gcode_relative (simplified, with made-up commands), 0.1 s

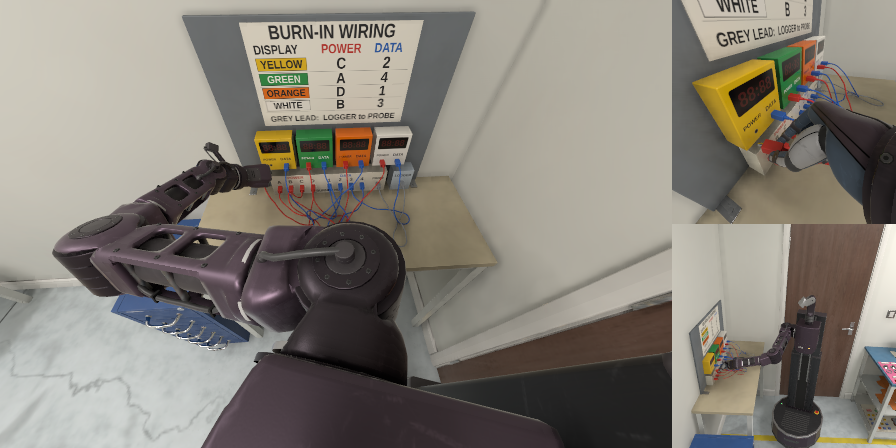R 405 -567 152, 31 -64 -71, -90 -43 0, 5, tips 13 26 105, 13 49 106, 5 38 52, -9 36 47, -18 35 43. Base. Head -78 52. Camera 67 -76 608, 13 -60 -79, -98 -21 0

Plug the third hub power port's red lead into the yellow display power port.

G91 G1 X-4.0 Y-4.8 Z-1.0 A0.1 B0.0 C-2.9 S0.0
M100 (thumb) -0.1 -2.0 1.0
M100 (index) -0.5 1.7 1.1
